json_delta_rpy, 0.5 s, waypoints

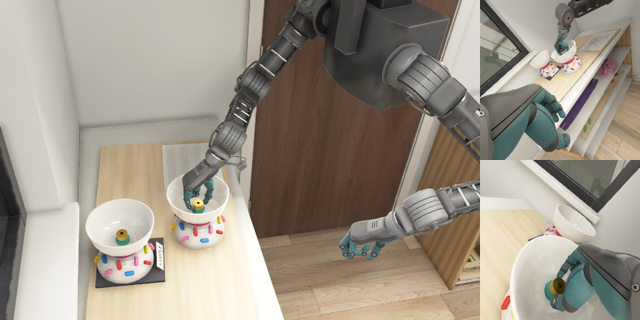R 578 37 128, 0 0 -100, 100 0 0, 20, tips 13 23 124, 18 71 125, 6 45 70, -10 41 64. L 320 448 212, 0 0 -100, -77 64 0, 30, tips 15 -25 124, 23 -69 126, 6 -69 125, -10 -40 66. Base. Camera 1008 1047 1183, -38 -68 -63, -89 45 4

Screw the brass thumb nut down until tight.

{"right": {"position": {"x": -0.3, "y": -1.1, "z": -0.3}, "grip": 0.00, "thumb": {"thumb_x": -4.9, "thumb_y": 22.9, "thumb_z": -0.7}, "index": {"index_x": 6.9, "index_y": -22.1, "index_z": -3.8}, "middle": {"middle_x": 0.0, "middle_y": 0.0, "middle_z": -0.8}, "ring": {"ring_x": 0.0, "ring_y": 0.0, "ring_z": 0.1}}, "left": {"position": {"x": 0.1, "y": 0.0, "z": 0.3}, "rotation": {"roll": 0.1, "pitch": 0.0, "yaw": -0.2}, "grip": 0.32, "thumb": {"thumb_x": 0.1, "thumb_y": -0.4, "thumb_z": 0.0}, "index": {"index_x": 0.1, "index_y": -0.6, "index_z": -0.3}, "middle": {"middle_x": 0.0, "middle_y": -0.5, "middle_z": -0.3}, "ring": {"ring_x": 0.0, "ring_y": -0.2, "ring_z": -0.3}}, "base": {"forward": 0.0, "left": 0.3, "turn_left": 0.0}}
